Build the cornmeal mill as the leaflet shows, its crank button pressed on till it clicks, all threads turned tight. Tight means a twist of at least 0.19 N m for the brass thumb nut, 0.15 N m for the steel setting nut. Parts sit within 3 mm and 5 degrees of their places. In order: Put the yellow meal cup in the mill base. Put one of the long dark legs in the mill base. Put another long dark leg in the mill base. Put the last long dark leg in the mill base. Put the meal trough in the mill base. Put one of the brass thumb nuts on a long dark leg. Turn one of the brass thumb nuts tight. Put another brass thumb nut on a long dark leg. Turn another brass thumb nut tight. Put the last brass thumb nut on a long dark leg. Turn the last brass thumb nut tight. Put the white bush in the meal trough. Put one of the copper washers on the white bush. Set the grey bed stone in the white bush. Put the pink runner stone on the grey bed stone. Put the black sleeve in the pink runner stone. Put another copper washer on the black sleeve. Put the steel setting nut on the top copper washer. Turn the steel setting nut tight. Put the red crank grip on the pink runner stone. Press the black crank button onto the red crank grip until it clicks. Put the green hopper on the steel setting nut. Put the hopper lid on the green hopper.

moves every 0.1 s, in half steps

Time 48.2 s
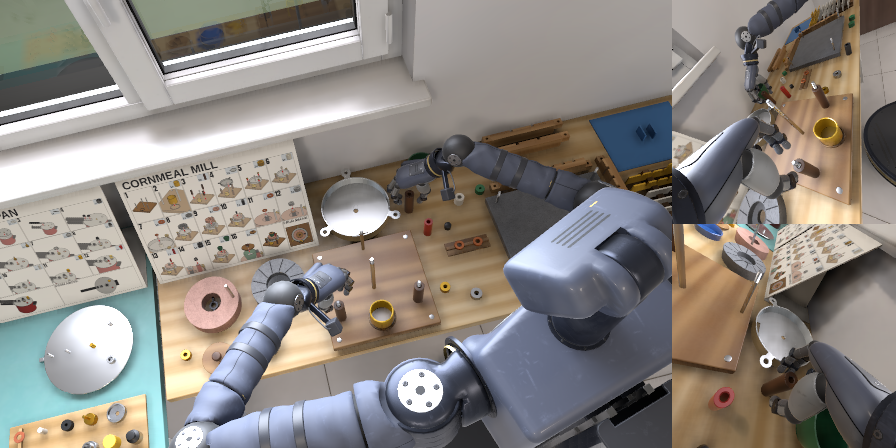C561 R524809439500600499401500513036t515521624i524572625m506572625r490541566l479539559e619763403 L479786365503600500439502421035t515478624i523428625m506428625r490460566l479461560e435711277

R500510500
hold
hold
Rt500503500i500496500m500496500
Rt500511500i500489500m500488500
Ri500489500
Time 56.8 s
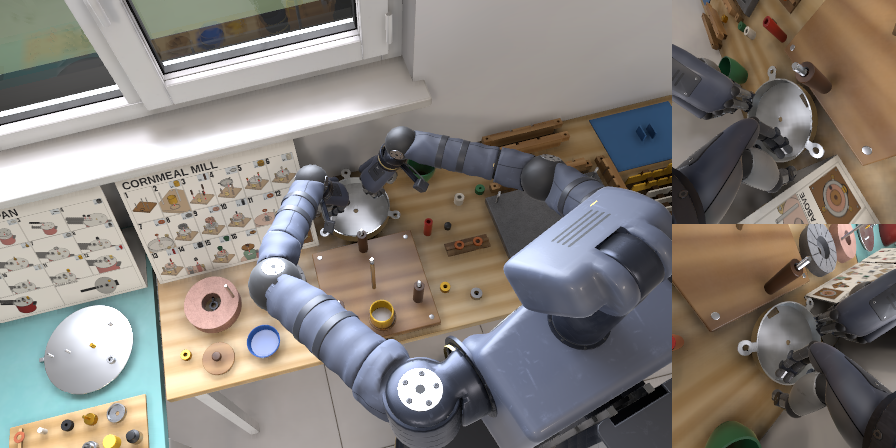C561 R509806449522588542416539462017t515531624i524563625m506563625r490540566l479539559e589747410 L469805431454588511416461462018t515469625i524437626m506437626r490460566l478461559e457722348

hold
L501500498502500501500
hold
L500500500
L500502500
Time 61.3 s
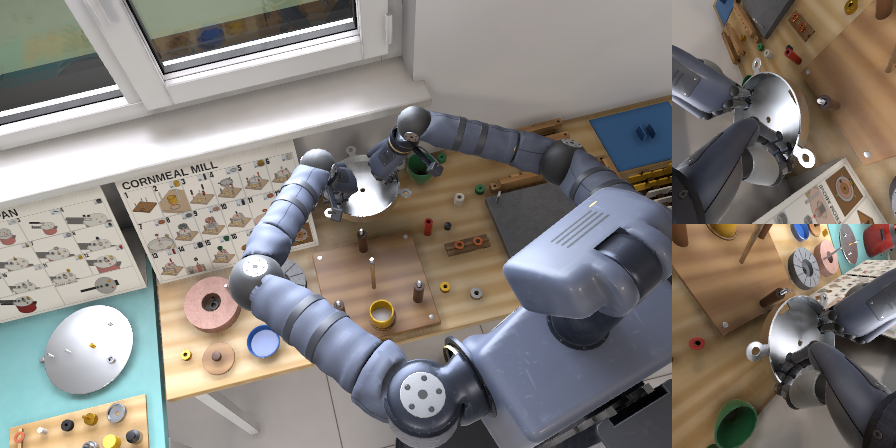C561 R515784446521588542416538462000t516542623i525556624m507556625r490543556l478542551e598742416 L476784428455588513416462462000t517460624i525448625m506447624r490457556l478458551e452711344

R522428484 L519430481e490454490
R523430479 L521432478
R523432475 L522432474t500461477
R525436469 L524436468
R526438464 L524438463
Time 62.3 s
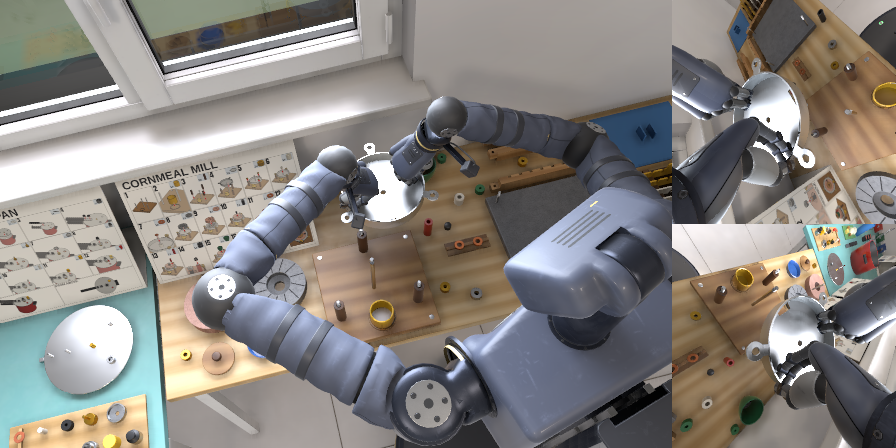C561 R527756424521588542416538462000t516542623i525556624m507556625r490543556l478542551e607735420 L488756406455588513416462462000t517460624i525448625m506447624r490457556l478458551e444693331

R509498427 L504498426
R500510426 L498510424
R494516426 L493518425
R487524429 L485524429e480504443
R481528434 L479528433
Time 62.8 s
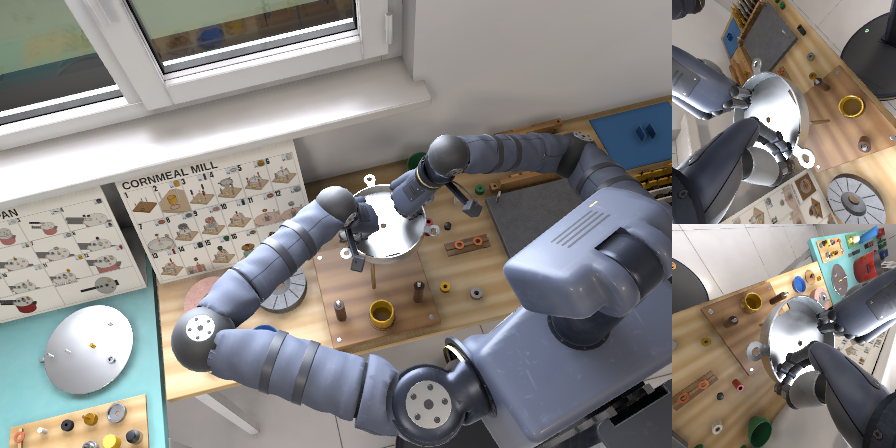C561 R525760404521588542416538462000t516542623i525556624m507556625r490543556l478542551e603739418 L486760387455588513416462462000t517460624i525448625m506447624r490457556l478458551e437694316

R476532438 L473532436
R472532440 L469532440t499461477m498516491
R475526452 L473528453
R482518467e476494495 L479520467
R492510484e488488503 L489510485
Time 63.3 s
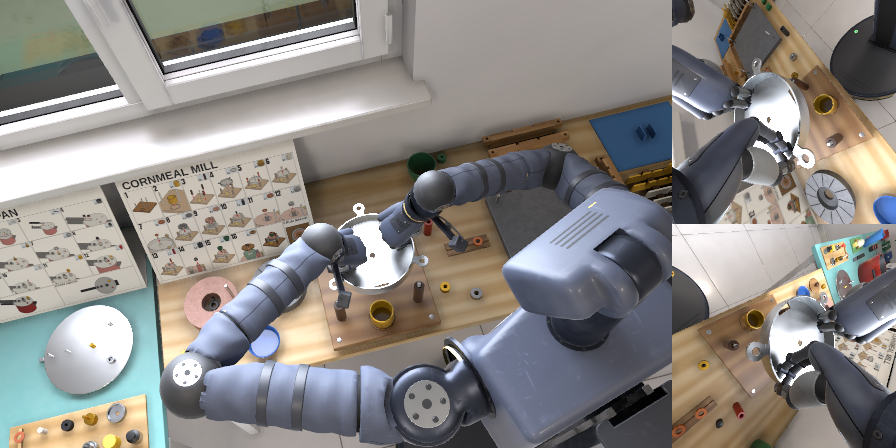C561 R519767392521588542416538462000t516542623i525556624m507556625r490543556l478542551e595743414 L479767374455588513416462462000t517460624i525448625m508447625r490457556l478458551e434699300

L496504495
hold
hold
R501506498504500498500 L498506499500502503500
R502512497507502500500 L497512500502502504500
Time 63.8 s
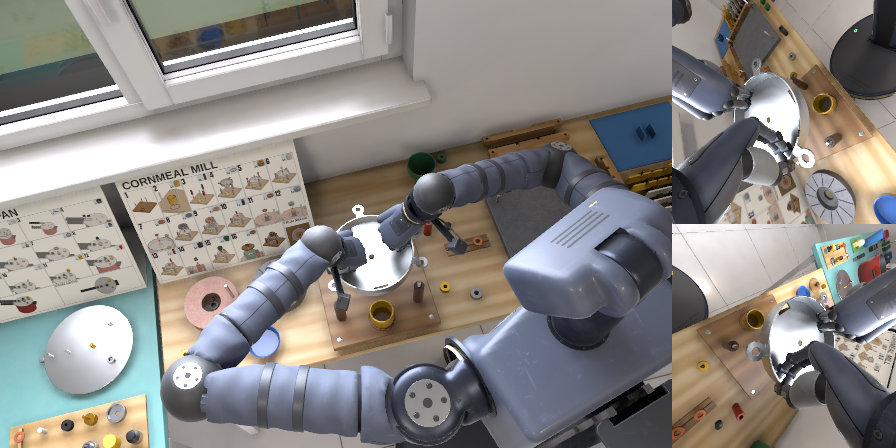C561 R519768392521588543416538462000t516542623i525556624m507556625r490543556l478542551e594742414 L479768374455588514415463462000t517460624i525448625m508447625r490457556l478458551e434699299

R502516497 L499516502501502506500
R503518500504502501500 L499518502501502506500
R502516501 L500516500
R503512500 L498512499
hold
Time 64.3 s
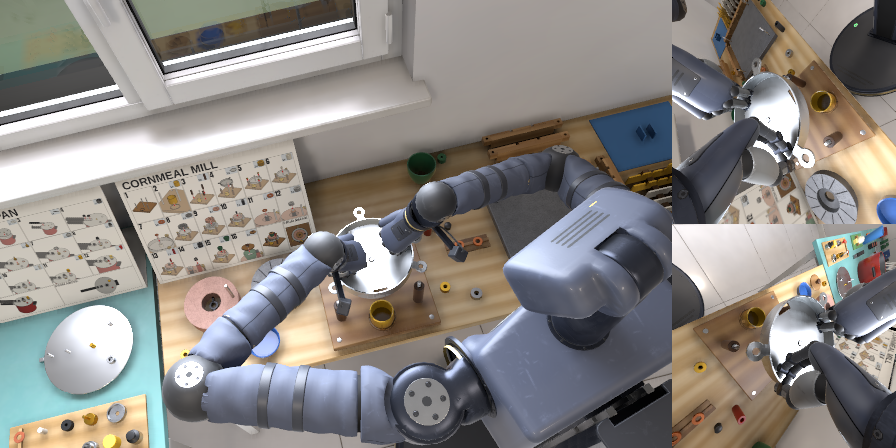C561 R519772392520587544414537464000t516542623i525556624m507556625r490543556l478542551e596745414 L479772375454587516416462462000t517460624i525448625m508447625r490457556l478458551e434701299

hold
L500502500
hold
R502502501
R500510500 L498508499i494517492
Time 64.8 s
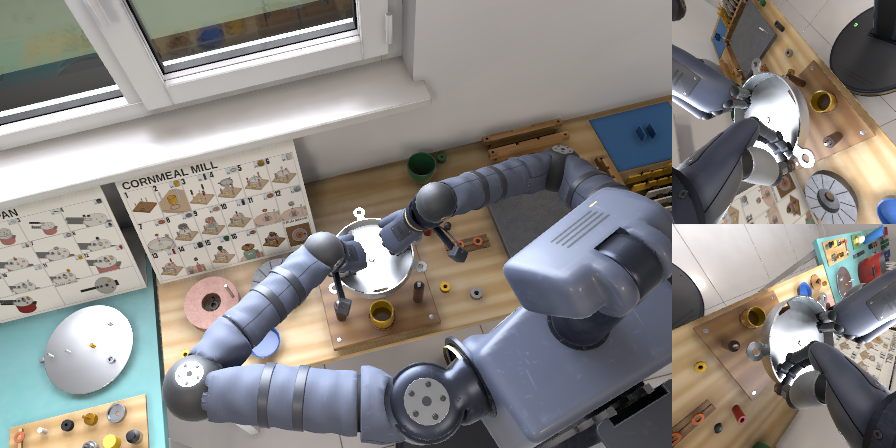C561 R519772392520587544414537464000t516542623i525556624m507556625r490543556l478542551e596745414 L479772375454587516416462462000t517460624i525448625m508447625r490457556l478458551e434701299

R501520498 L498520499
R503532500 L498534499
R502542501 L500544497
R502546501 L501550496498500503500e499514514
R503546500 L500550497e500512517
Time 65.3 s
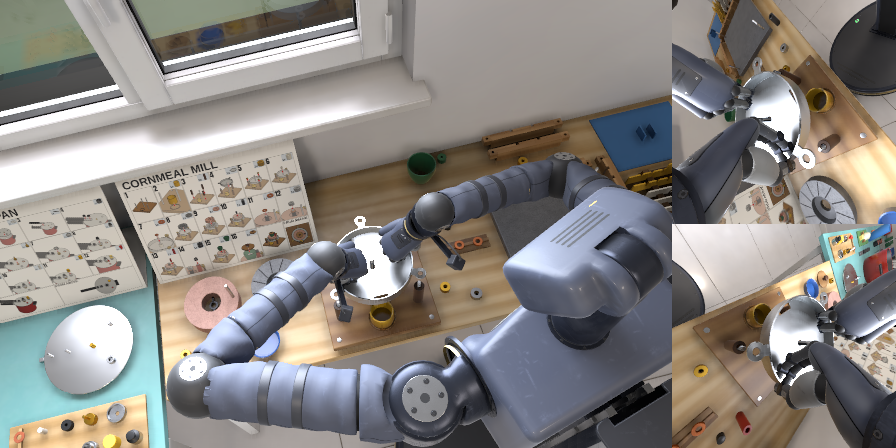C561 R519782392520587544415537464000t516542623i525556624m507556625r490543556l478542551e599749412 L479782375454587516416463461000t518461624i528448625m509447625r490457556l478458551e434705301

R503544500 L500546497
R503540500 L500542497t498460476i492516492m496515492
R501528498 L498532496
R501518498 L500518497
Li495518491m496516491
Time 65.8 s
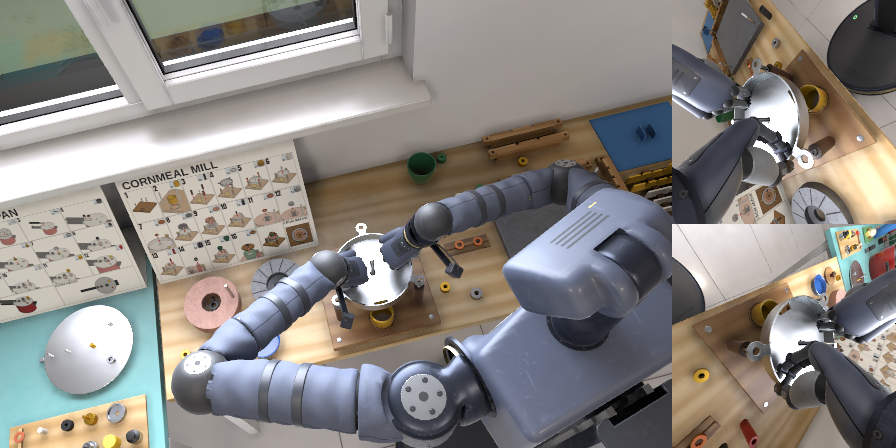C561 R519790392520587544415538464000t516542623i525556624m506555625r490543556l478542551e601753410 L479790375454587516416462462000t515460624i523447625m509446625r490457556l478458551e434708303

L500502500
hold
Rt502536477m498481488
hold
R502502501 L498502499
R502506501501500496500 L500506497499498502500
R502510501 L501512498t502461477m497517490
